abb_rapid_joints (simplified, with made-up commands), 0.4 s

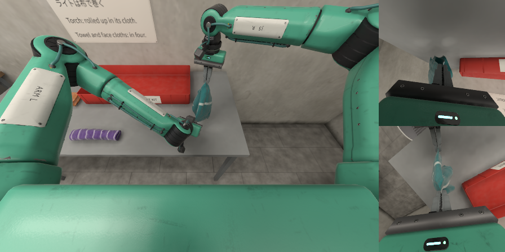R joints 107 24 -102 88 -73 86 -97, 620 -78 283, -2 1 -100, 37 93 0, 3. L joints 97 15 -125 126 20 -70 111, 503 -25 120, 70 -32 -64, 44 90 3, 2. Torso joints 648. Base. Head 0 55. Camera 128 0 628, 57 0 -82, 0 -100 0
T_ROB_R: MoveAbsJ [107.3,24.1,-102.1,88.1,-72.8,86.1,-96.8], v10, fine, tool0;
T_ROB_R: g_MoveTo 3.0;
T_ROB_L: MoveAbsJ [97.4,15.3,-125.0,126.5,19.8,-70.2,111.2], v10, fine, tool0;
T_ROB_L: g_MoveTo 2.5;
Set_torso [647.9];
Set_base [0.0,0.0,0.0];
Set_head [0.0,55.0];

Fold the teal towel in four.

T_ROB_R: MoveAbsJ [107.0,25.6,-103.5,93.7,-73.2,83.1,-85.0], v100, fine, tool0;
T_ROB_R: g_MoveTo 3.5;
T_ROB_L: MoveAbsJ [104.2,23.7,-129.1,132.6,26.1,-54.5,99.3], v150, fine, tool0;
T_ROB_L: g_MoveTo 3.2;
Set_torso [646.6];
Set_base [0.0,-0.1,0.0];
